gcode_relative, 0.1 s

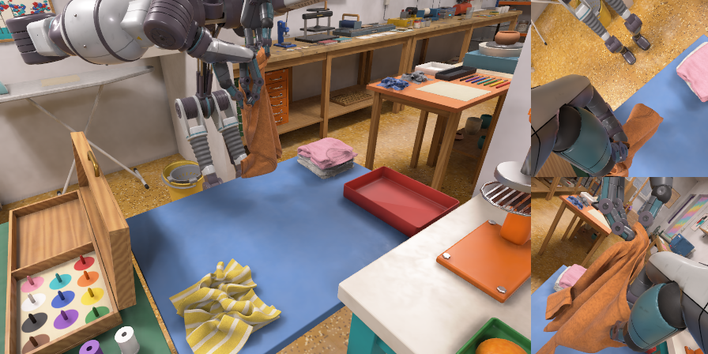R 709 -228 334, 8 21 -97, 1 98 21, 0, tips 20 48 153, 30 63 155, 4 59 154. L 653 -128 424, 57 -19 -80, 82 -1 58, 0, tips 21 -52 151, 27 -68 153, 6 -66 153. Base. Camera 1412 -621 585, -73 46 -51, 55 83 -5

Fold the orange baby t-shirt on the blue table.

T1 G91 G1 X-2.8 Y-4.1 Z2.5 A-0.6 B-1.7 C-1.3 S0.5
T2 G91 G1 X-0.9 Y1.5 Z-1.3 A-0.8 B0.5 C2.6 S0.0
